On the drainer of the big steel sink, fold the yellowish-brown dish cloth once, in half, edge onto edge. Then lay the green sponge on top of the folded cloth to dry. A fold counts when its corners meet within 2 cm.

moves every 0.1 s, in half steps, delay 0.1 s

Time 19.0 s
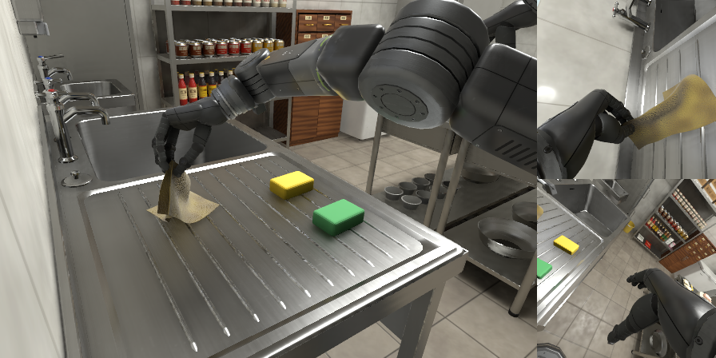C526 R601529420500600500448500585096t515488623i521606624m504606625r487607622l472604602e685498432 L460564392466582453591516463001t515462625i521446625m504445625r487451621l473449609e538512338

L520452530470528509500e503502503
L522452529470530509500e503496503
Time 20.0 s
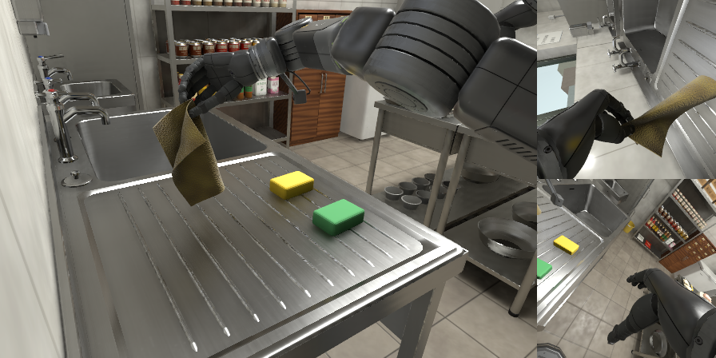C526 R601529420500600500448500585096t515488623i521606624m504606625r487607622l472604602e685498432 L467542406433551446563501423001t515463625i521446626m504446625r487452621l473449609e539510339

hold
hold
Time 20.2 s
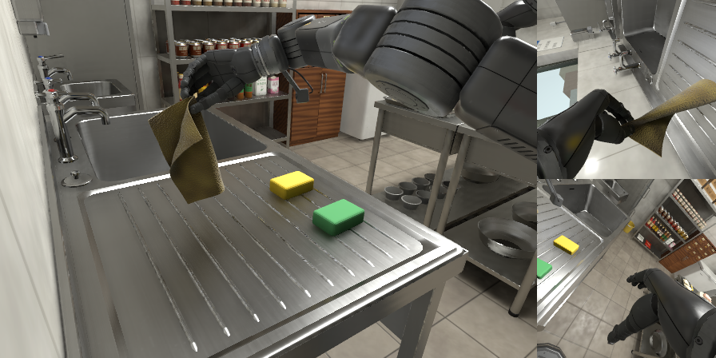C526 R601529420500600500448500585096t515488623i521606624m504606625r487607622l472604602e685498432 L467542406432550446562500422001t515463625i521447626m504446625r487452621l473450609e539510338

L503498500
hold
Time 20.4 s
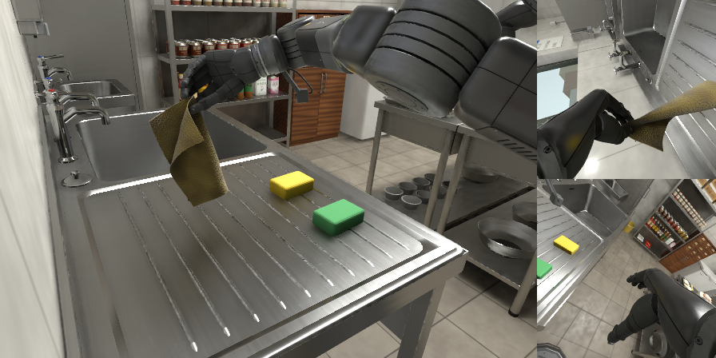C526 R601529420500600500448500585096t515488623i521606624m504606625r487607622l472604602e685498432 L467542406432550446562500422001t515463625i521447626m504446625r487452621l473450609e539510338

hold
hold
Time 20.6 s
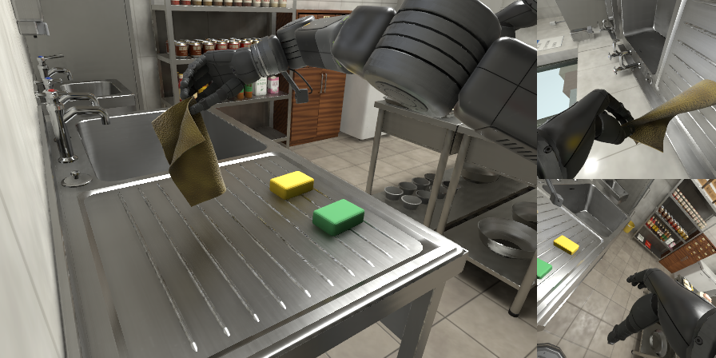C526 R601529420500600500448500585096t515488623i521606624m504606625r487607622l472604602e685498432 L467542406432550446562500422001t515463625i521447626m504446625r487452621l473450609e539510338

hold
hold
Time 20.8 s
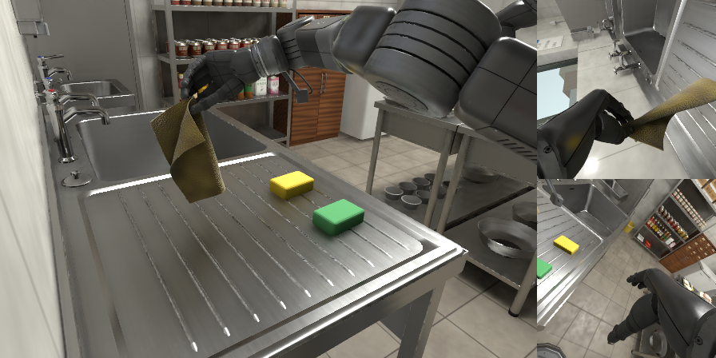C526 R601529420500600500448500585096t515488623i521606624m504606625r487607622l472604602e685498432 L467542406432550446562500422001t515463625i521447626m504446625r487452621l473450609e539510338

hold
hold
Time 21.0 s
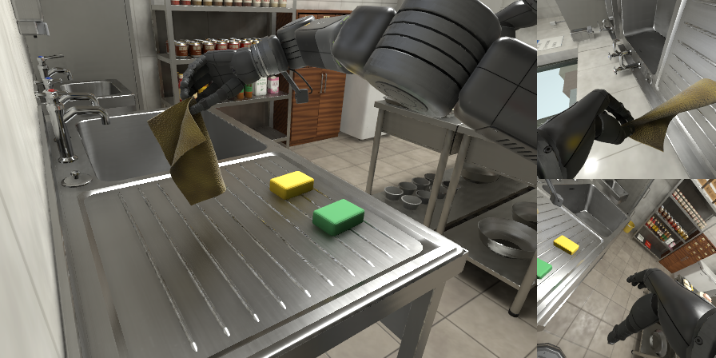C526 R601529420500600500448500585096t515488623i521606624m504606625r487607622l472604602e685498432 L467542406432550446562500422001t515463625i521447626m504446625r487452621l473450609e539510338

hold
hold
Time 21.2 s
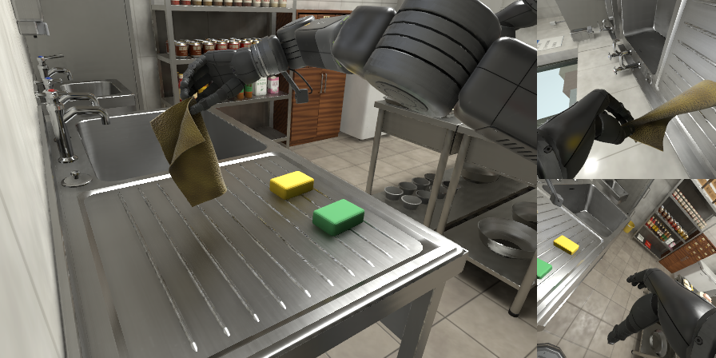C526 R601529420500600500448500585096t515488623i521606624m504606625r487607622l472604602e685498432 L467542406432550446562500422001t515463625i521447626m504446625r487452621l473450609e539510338

hold
hold
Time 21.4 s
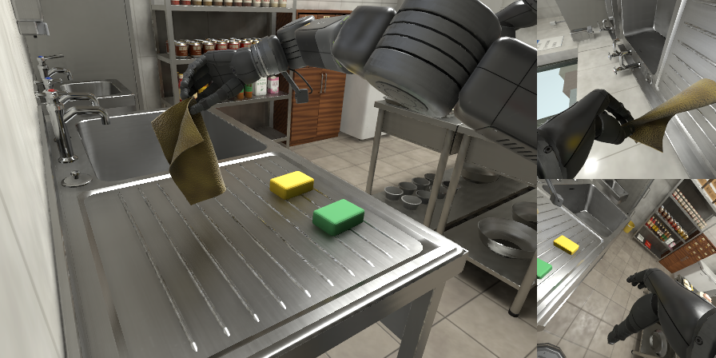C526 R601529420500600500448500585096t515488623i521606624m504606625r487607622l472604602e685498432 L467542406432550446562500422001t515463625i521447626m504446625r487452621l473450609e539510338

hold
hold
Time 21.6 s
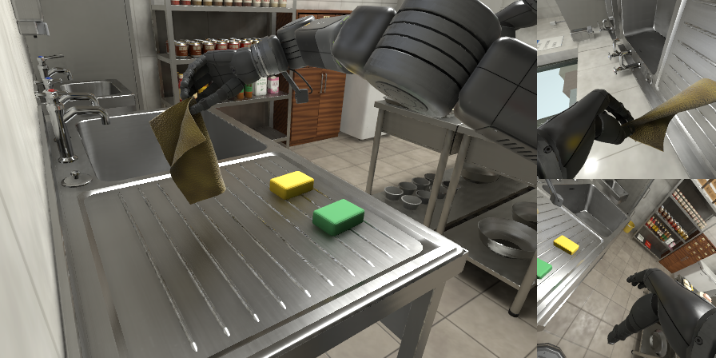C526 R601529420500600500448500585096t515488623i521606624m504606625r487607622l472604602e685498432 L467542406432550446562500422001t515463625i521447626m504446625r487452621l473450609e539510338

hold
hold
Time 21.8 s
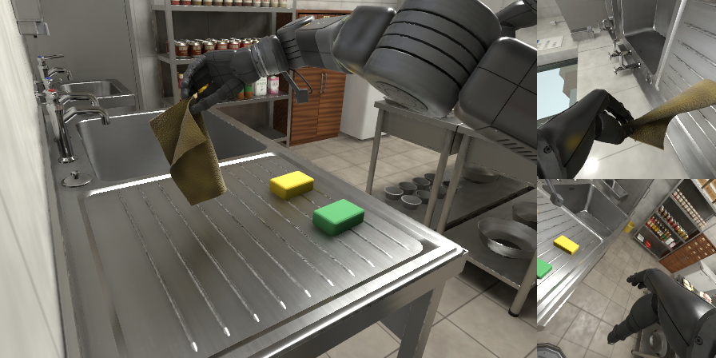C526 R601529420500600500448500585096t515488623i521606624m504606625r487607622l472604602e685498432 L467542406432550446562500422001t515463625i521447626m504446625r487452621l473450609e539510338

hold
hold
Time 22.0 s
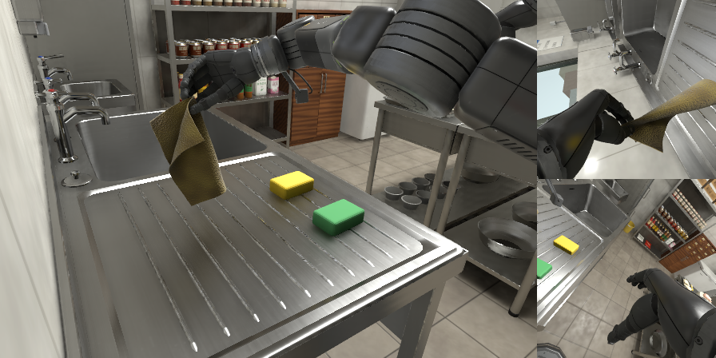C526 R601529420500600500448500585096t515488623i521606624m504606625r487607622l472604602e685498432 L467542406432550446562500422001t515463625i521447626m504446625r487452621l473450609e539510338

hold
hold
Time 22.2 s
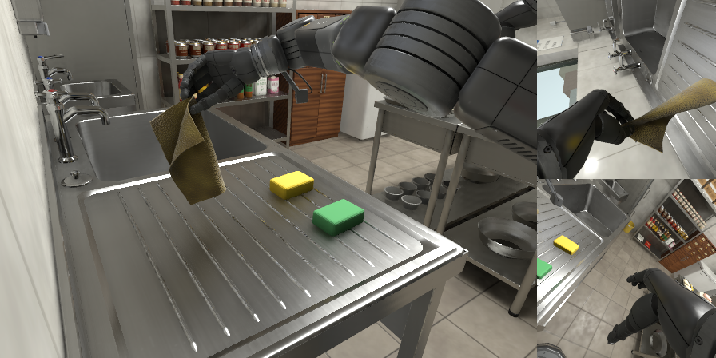C526 R601529420500600500448500585096t515488623i521606624m504606625r487607622l472604602e685498432 L467542406432550446562500422001t515463625i521447626m504446625r487452621l473450609e539510338

hold
hold
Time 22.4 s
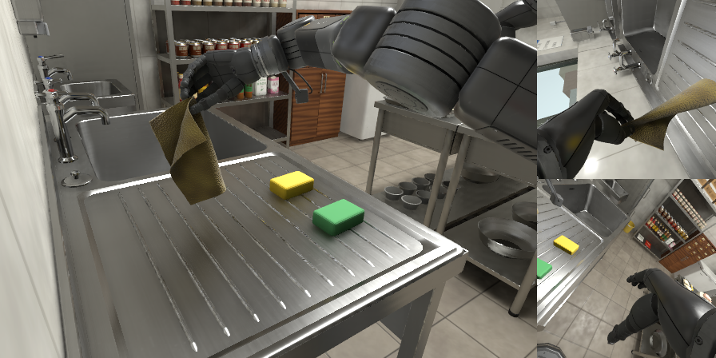C526 R601529420500600500448500585096t515488623i521606624m504606625r487607622l472604602e685498432 L467542406432550446562500422001t515463625i521447626m504446625r487452621l473450609e539510338

hold
hold
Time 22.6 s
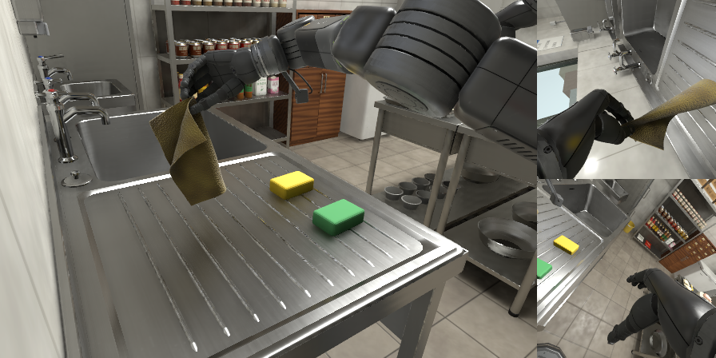C526 R601529420500600500448500585096t515488623i521606624m504606625r487607622l472604602e685498432 L467542406432550446562500422001t515463625i521447626m504446625r487452621l473450609e539510338

hold
hold
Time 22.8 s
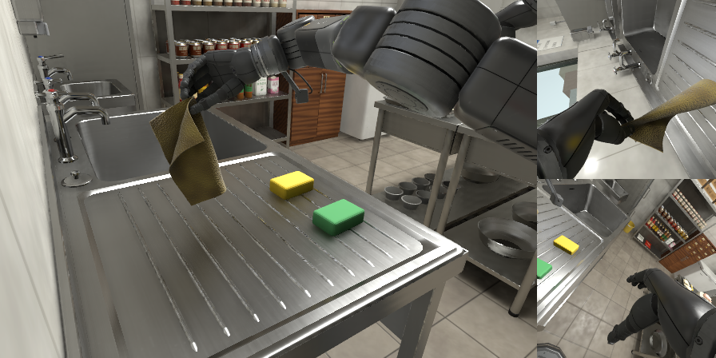C526 R601529420500600500448500585096t515488623i521606624m504606625r487607622l472604602e685498432 L467542406432550446562500422001t515463625i521447626m504446625r487452621l473450609e539510338

L508510479504500496500
L512524458509500489500
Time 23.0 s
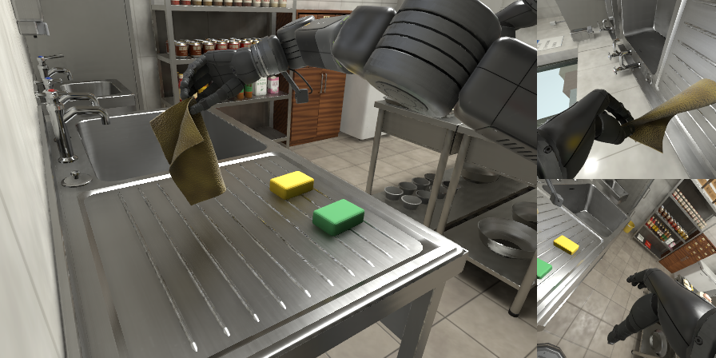C526 R601529420500600500448500585096t515488623i521606624m504606625r487607622l472604602e685498432 L467542406432550446562500422001t515463625i521447626m504446625r487452621l473450609e539510338

L514540431515500483500
L518550417516500479500
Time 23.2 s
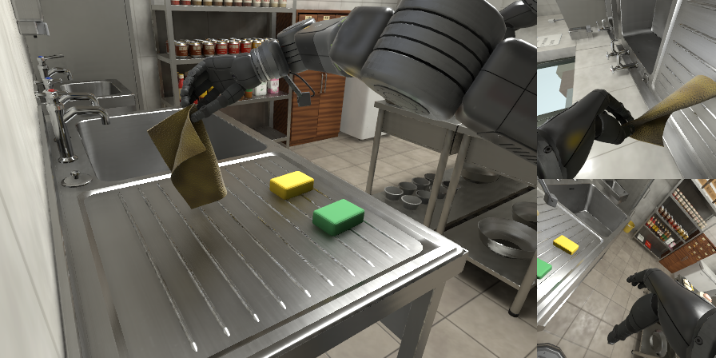C526 R601529420500600500448500585096t515488623i521606624m504606625r487607622l472604602e685498432 L468545401435555448562500422001t515463625i521447626m504446625r487452621l473450609e537510334

L521558409519500476500
L521558409519500476500
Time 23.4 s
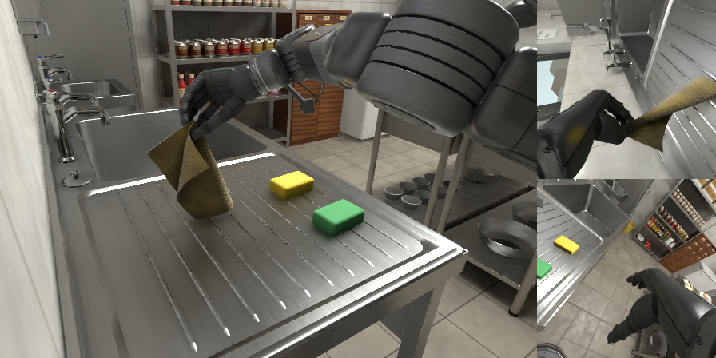C526 R601529420500600500448500585096t515488623i521606624m504606625r487607622l472604602e685498432 L469551393439562451562500422001t515463625i521447626m504446625r487452621l473450609e534511324

L521558409519500476500
L518558408519498476500
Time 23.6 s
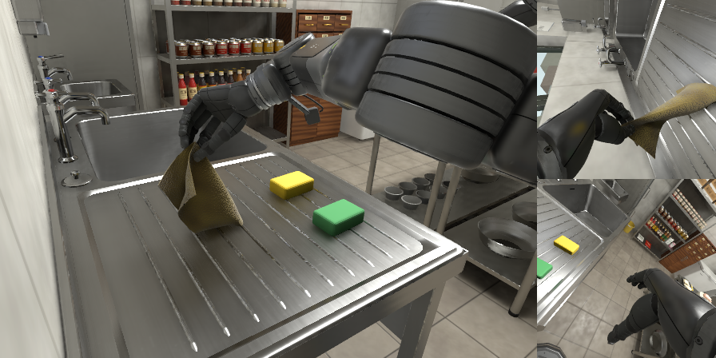C526 R601529420500600500448500585096t515488623i521606624m504606625r487607622l472604602e685498432 L471557384444570456562501422001t515463624i521447626m504446625r487452621l473450609e531513312

L512556411522492476500e493554397
L505552415523484478500e498556411
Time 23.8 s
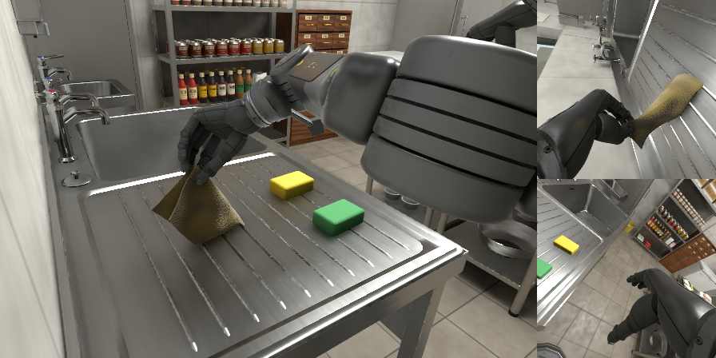C526 R601529420500600500448500585096t515488623i521606624m504606625r487607622l472604602e685498432 L473565373452579462563501423001t515463624i521447626m504446625r487452621l473450609e530520296

L501550419525480479500
L496548421524476482500
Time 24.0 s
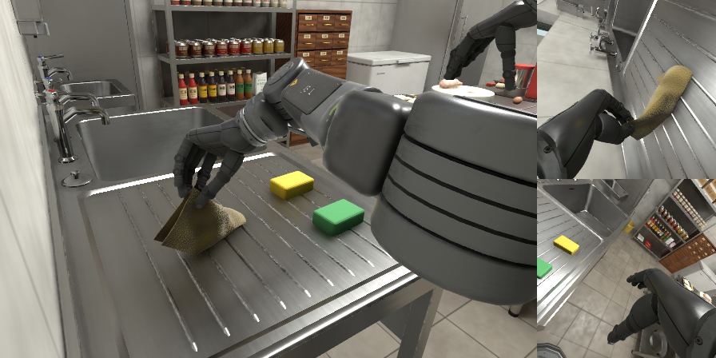C526 R601529420500600500448500585096t515488623i521606624m504606625r487607622l472604602e685498432 L473569367458583464567502426001t515463624i521447626m504446625r487452621l473450609e530523292

L495548419524476482500
L493546421524476482500
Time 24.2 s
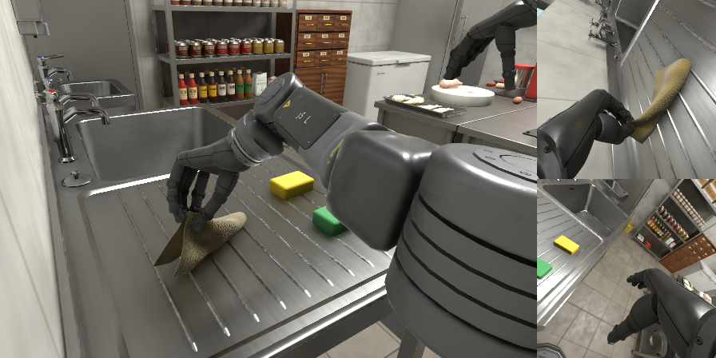C526 R601529420500600500448500585096t515488623i521606624m504606625r487607622l472604602e685498432 L473574360466589469573504432001t515463624i521447626m504446625r487452621l473450609e530528284

L500544428523478484500
L506540439523478486500
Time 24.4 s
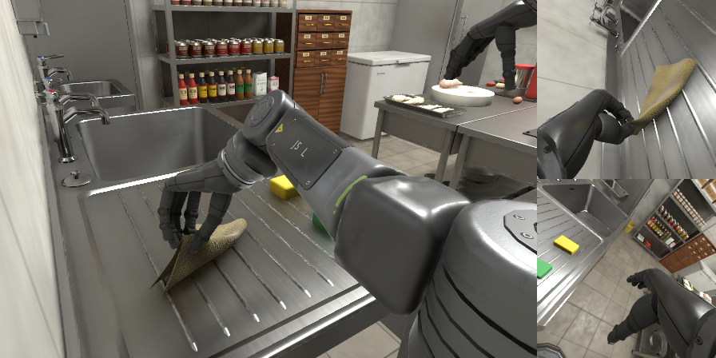C526 R601529420500600500448500585096t515488623i521606624m504606625r487607622l472604602e685498432 L472579352474593474578505438001t515463624i521447626m504446625r487452621l473450609e532533277

L514532456524478491500
L518526466527474494500
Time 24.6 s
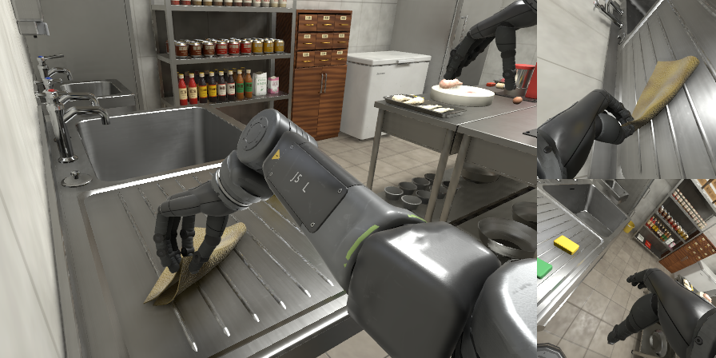C526 R601529420500600500448500585096t515488623i521606624m504606625r487607622l472604602e685498432 L473583347480596480583506444001t515463624i521447626m504446625r487452621l473450609e534538272

L525522474527474496500
L529522475527472496500
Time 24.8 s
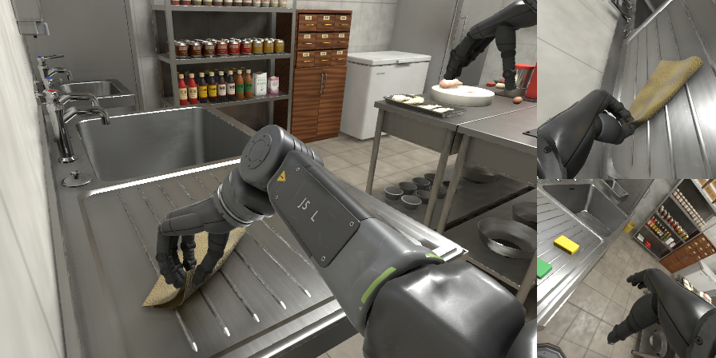C526 R601529420500600500448500585096t515488623i521606624m504606625r487607622l472604602e685499432 L475586345483598487587509452001t515463624i521447626m504446625r487452621l473450609e536542267

L530524477528474495500
L530522480527474496500
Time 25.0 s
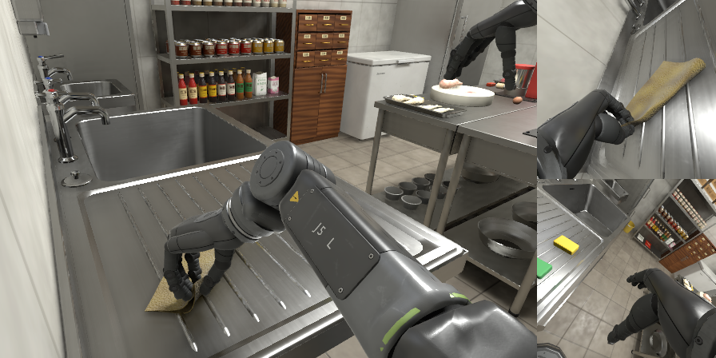C526 R601529420500600500448500585096t515488623i521606624m504606625r487607622l472604602e685499432 L478589343485599495592512462001t515463624i521447626m504446625r487452621l473450609e538546263

L520514486517484498500
L510504496507492499500
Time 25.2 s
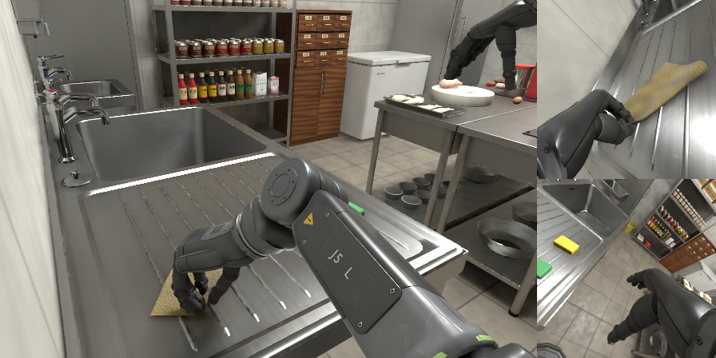C526 R601529420500600500448500585096t515488623i521606624m504606625r487607622l472604602e685499432 L481591341486599503595514471001t515463624i521447626m504446625r487452621l473450609e542552259

Le500492497
hold
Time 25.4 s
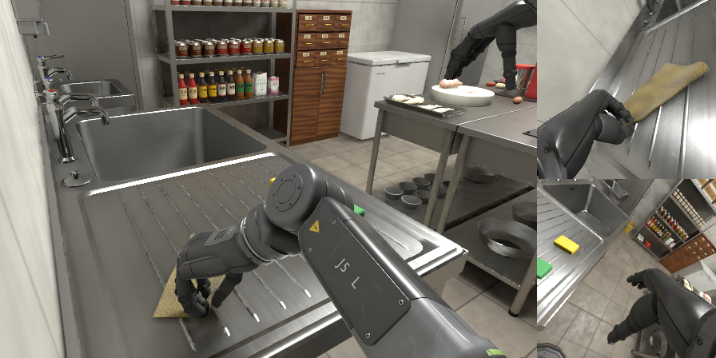C526 R601529420500600500448500585096t515488623i521606624m504606625r487607622l472604602e685499432 L481591341487599504595514472001t515463624i521447626m504446625r487452621l473450609e542552259

hold
hold
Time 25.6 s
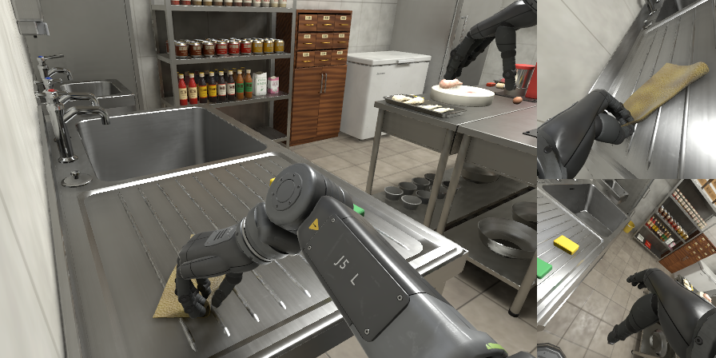C526 R601529420500600500448500585096t515488623i521606624m504606625r487607622l472604602e685499432 L481592341487599504595514472001t515463624i521447626m504446625r487452621l473450609e542551259

L504476513489504505500
L506454527479510509500
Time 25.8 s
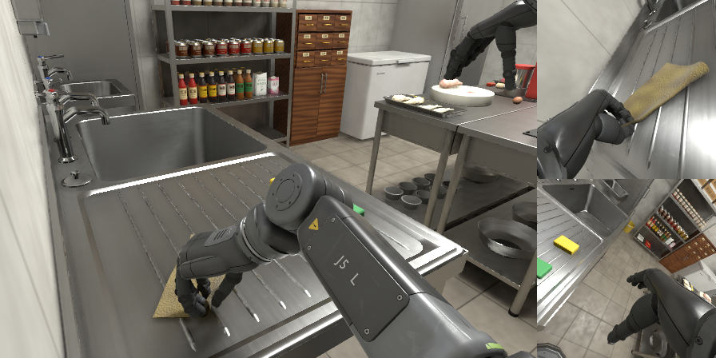C526 R601529420500600500448500585096t515488623i521606624m504606625r487607622l472604602e685499432 L481591341487599504595514472001t515463624i521447626m504446625r487452621l473450609e542551259

L506434541469512513500
L505434545467512515500
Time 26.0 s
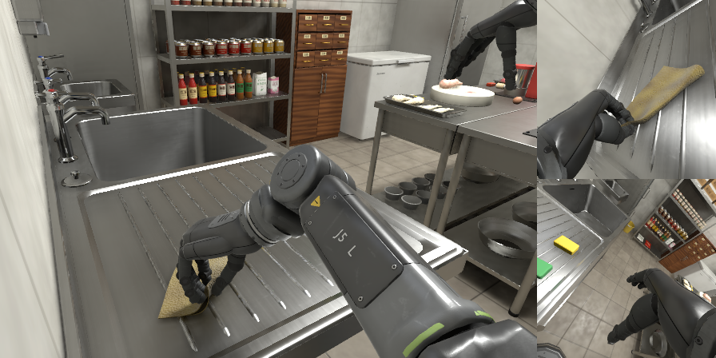C526 R601529420500600500448500585096t515488623i521606624m504606625r487607622l472604602e685498432 L481586343483598496593515467001t515463624i521447626m504446625r487452621l473450609e540548261

L500434552467512515500
L494436561467514515500
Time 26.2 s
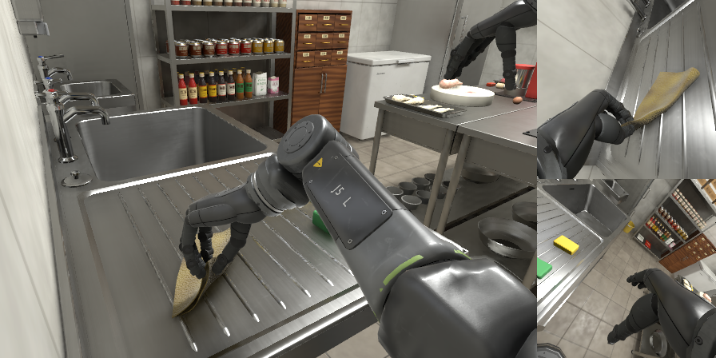C526 R601529420500600500448500585096t515488623i521606624m504606625r487607622l472604602e685498432 L481580347478596486591516462001t515463624i521447626m504446625r487452621l473450609e536543267

L485438575467512515500
L478440587464514515500
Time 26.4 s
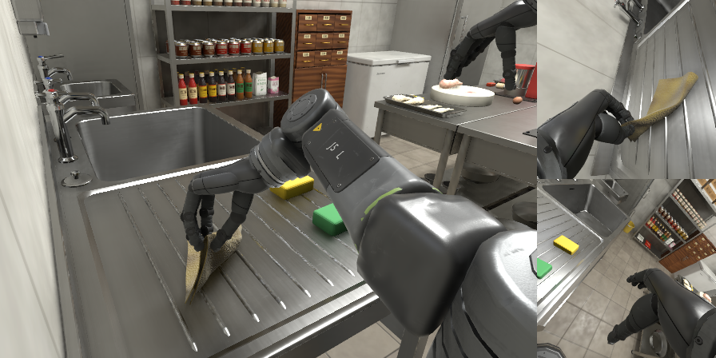C526 R601529420500600500448500585096t515488623i521606624m504606625r487607622l472604602e685499432 L480574353472593476589515456001t515463624i521447626m504446625r487452621l473450609e533536274

L472440596464514515500
L471440597466514516500e493434626
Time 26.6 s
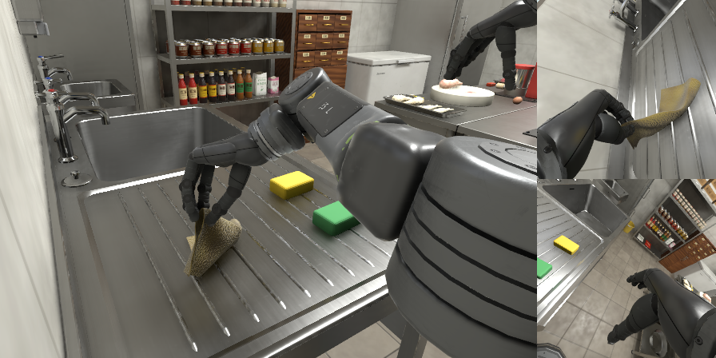C526 R601529420500600500448500585096t515488623i521606624m504606625r487607622l472604602e685498432 L477568362467588466586514451001t515463624i521447626m504446625r487452621l473450609e530527285

L471440597466512516500e503448622
L472442596466514516500
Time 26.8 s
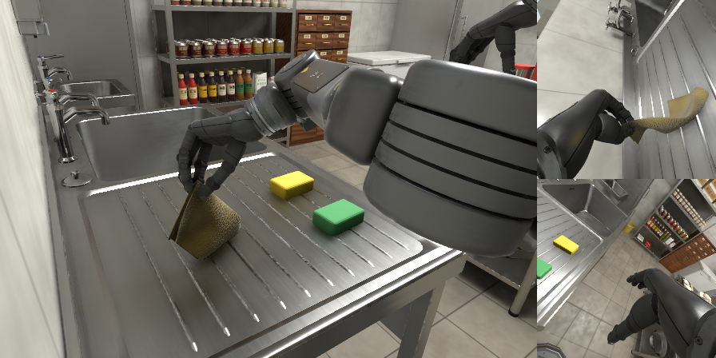C526 R601529420500600500448500585096t515488623i521606624m504606625r487607622l472604602e685499432 L474563371460582458583512445001t515463624i521447626m504446625r487452621l473450609e530520297

L472440596466514516500
L472442593466514516500
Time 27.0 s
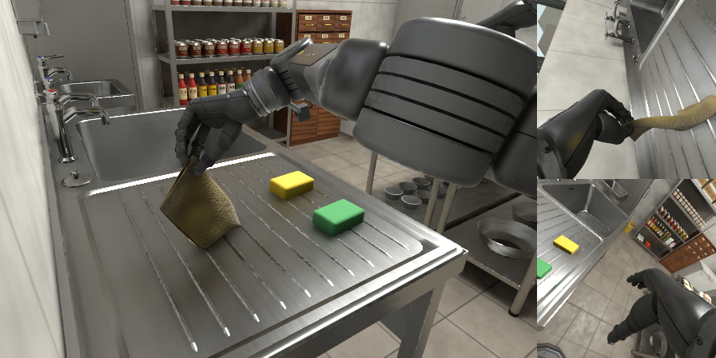C526 R601529420500600500448500585096t515488623i521606624m504606625r487607622l472604602e685498432 L471557380455574451580509440001t515463624i521447626m504446625r487452621l473450609e531515310

L472440593468514516500
L474444588470514515500
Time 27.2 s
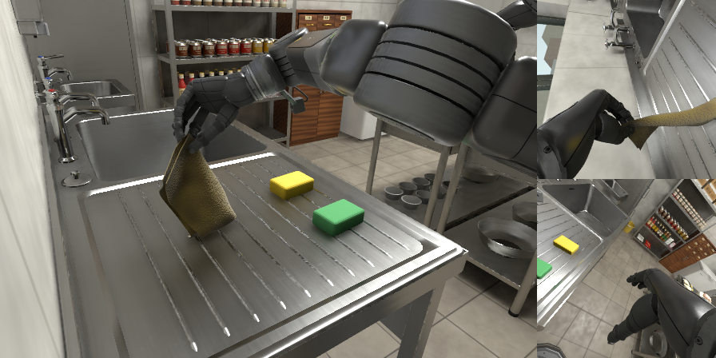C526 R601529420500600500448500585096t515488623i521606624m504606625r487607622l472604602e685498432 L467551389449566444577506436001t515463624i521447626m504446625r487452621l473450609e533512322

L479454570474512514500e526520591
L485466551480510511500e507552562
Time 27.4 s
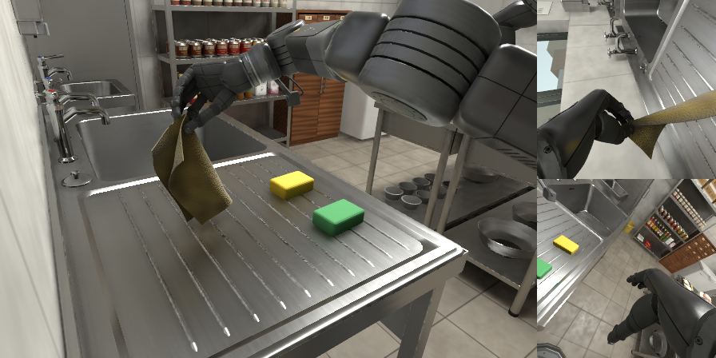C526 R601529420500600500448500585096t515488623i521606624m504606625r487607622l472604602e685498432 L465546398444557441574503432001t515462624i521447626m504446625r487452621l473450609e537511334

L489478527487506507500e494564534
Le493546515
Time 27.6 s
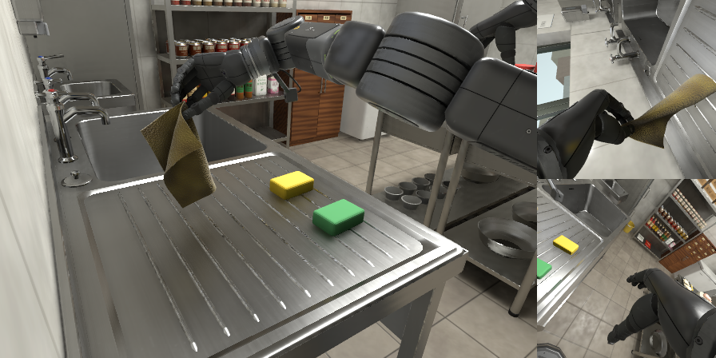C526 R601529420500600500448500585096t515488623i521606624m504606625r487607622l472604602e685498432 L463543403440552439572501430001t515462624i521447626m504446625r487452621l473450609e538515341

hold
hold
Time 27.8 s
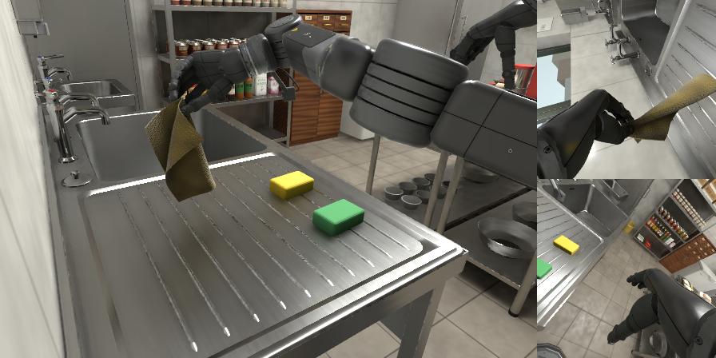C526 R601529420500600500448500585096t515488623i521606624m504606625r487607622l472604602e685498432 L462542403440551439571500430001t515462624i521447626m504446625r487452621l473450609e538520343

hold
L503496500
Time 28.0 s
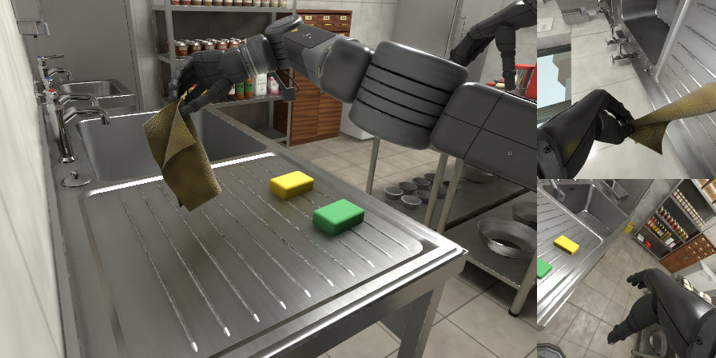C526 R601529420500600500448500585096t515488623i521606624m504606625r487607622l472604602e685498432 L463542403439550439571500430001t515462624i521447626m504446625r487452621l473450609e537521342

hold
hold
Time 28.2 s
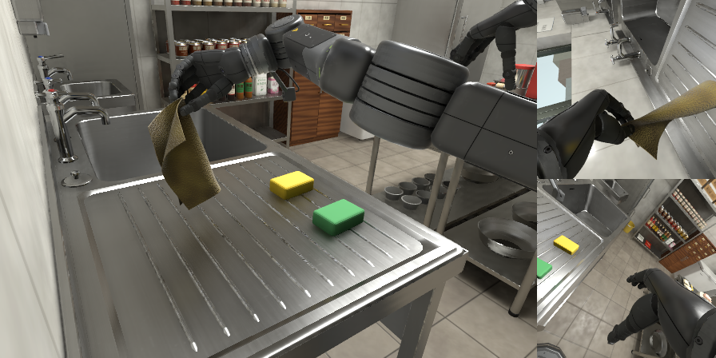C526 R601529420500600500448500585096t515488623i521606624m504606625r487607622l472604602e685498432 L462542403439550439571500430001t515462624i521447626m504446625r487452621l473450609e537521343

hold
hold
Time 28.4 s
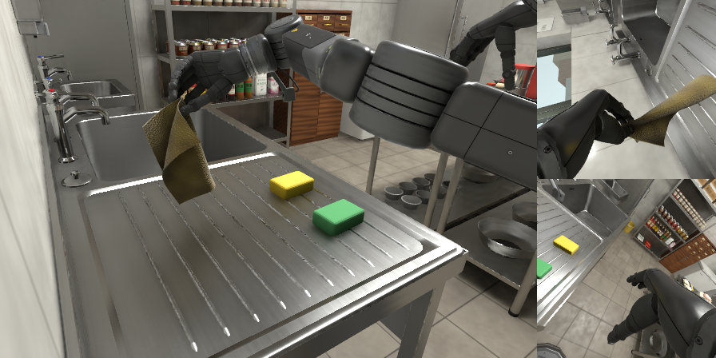C526 R601529420500600500448500585096t515488623i521606624m504606625r487607622l472604602e685498432 L462542403439550439571500430001t515462624i521447626m504446625r487452621l473450609e537521343

hold
hold
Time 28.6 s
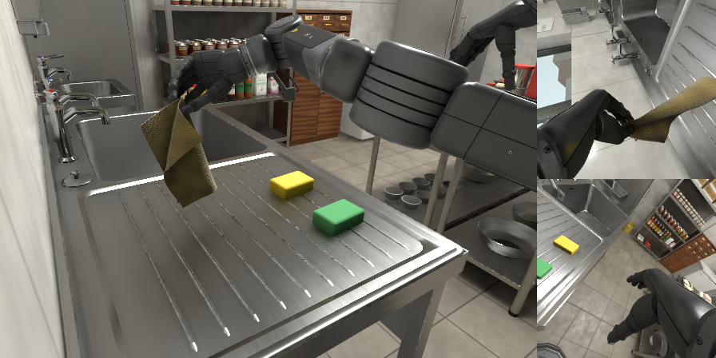C526 R601529420500600500448500585096t515488623i521606624m504606625r487607622l472604602e685498432 L462542403439550439571500430001t515462624i521447626m504446625r487452621l473450609e537521343

hold
hold
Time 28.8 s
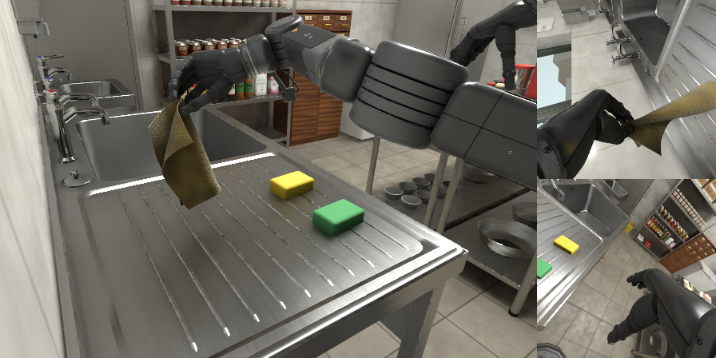C526 R601529420500600500448500585096t515488623i521606624m504606625r487607622l472604602e685498432 L462542403439550439571500430001t515462624i521447626m504446625r487452621l473450609e537521343

hold
hold
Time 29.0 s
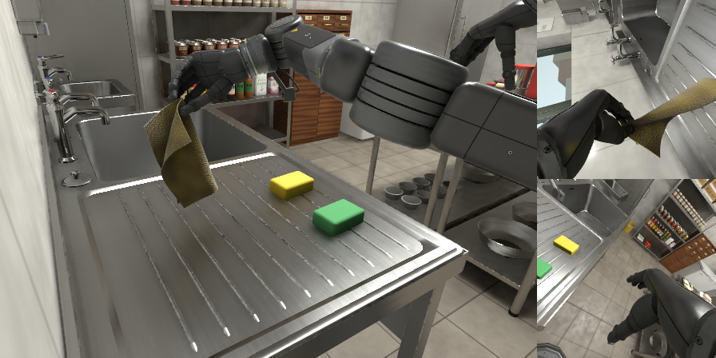C526 R601529420500600500448500585096t515488623i521606624m504606625r487607622l472604602e685498432 L462542403439550439571500430001t515462624i521447626m504446625r487452621l473450609e537521343

hold
hold
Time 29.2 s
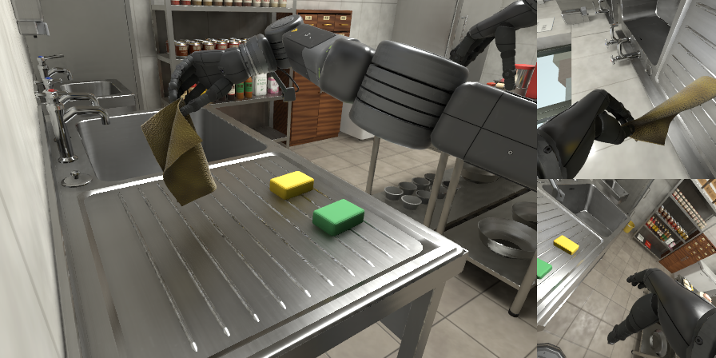C526 R601529420500600500448500585096t515488623i521606624m504606625r487607622l472604602e685498432 L462542403439550439571500430001t515462624i521447626m504446625r487452621l473450609e537521343

hold
hold
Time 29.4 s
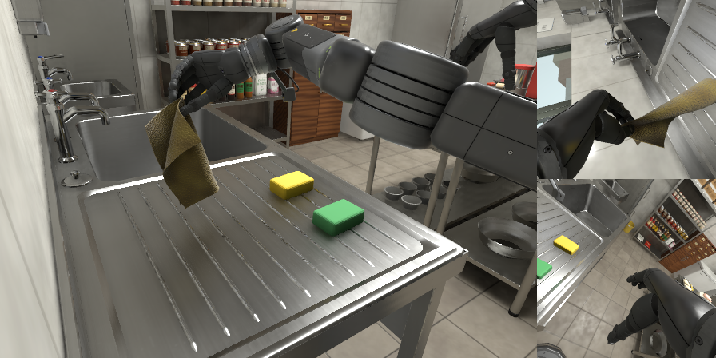C526 R601529420500600500448500585096t515488623i521606624m504606625r487607622l472604602e685498432 L462542403439550439571500430001t515462624i521447626m504446625r487452621l473450609e537521343

hold
hold
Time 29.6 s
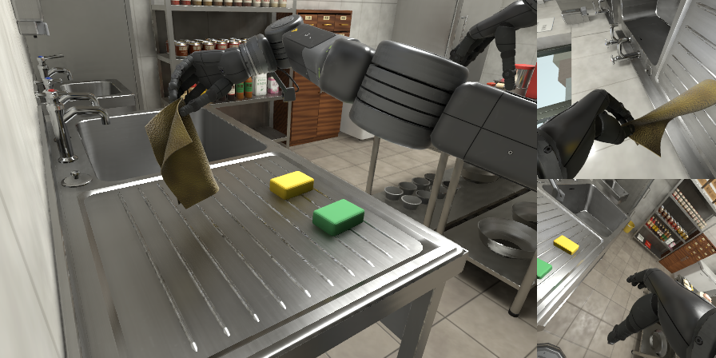C526 R601529420500600500448500585096t515488623i521606624m504606625r487607622l472604602e685498432 L462542403439550439571500430001t515462624i521447626m504446625r487452621l473450609e537521343

hold
hold
